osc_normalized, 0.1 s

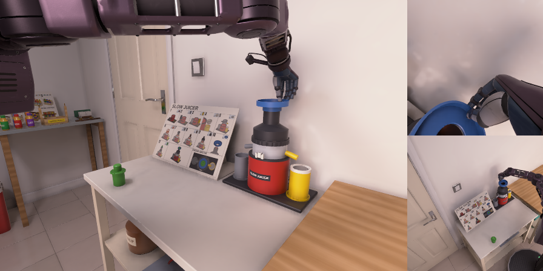R 570 -536 310, 6 -2 -100, 86 -50 6, 0, tips 12 34 104, 18 43 105, 2 42 104, -10 38 102, -23 41 92. Base. Camera -184 -457 367, 94 24 -24, 24 -97 -2

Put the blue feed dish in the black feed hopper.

[0.000, 0.000, 0.000, 0.000, 0.000, 0.000, 1.00, 0.000, 0.000, 0.000, 0.000, 0.000, 0.000, 0.000, 0.000, 0.000, 0.000, 0.000, 0.000, 0.000, 0.000, 0.000, 0.000, 0.000, 0.000]
